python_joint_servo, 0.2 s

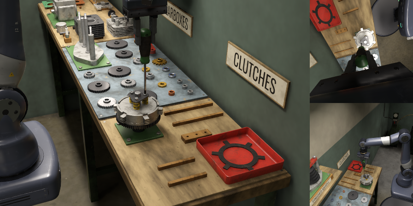R joints -13 19 79 0 83 104, 465 95 301, -1 0 -100, -100 1 1, 31. Torso joints 478. Base. Camera 83 -880 715, 33 79 -51, 92 -39 0
arm.servo_j([-0.231, 0.326, 1.381, -0.002, 1.444, 1.811])
arm.gripper.move(0.031)
torso.move(0.478)
base.move(0.000, 0.000, 0.000)

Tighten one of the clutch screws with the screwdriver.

arm.servo_j([-0.235, 0.323, 1.387, -0.007, 1.438, 2.306])
arm.gripper.move(0.021)
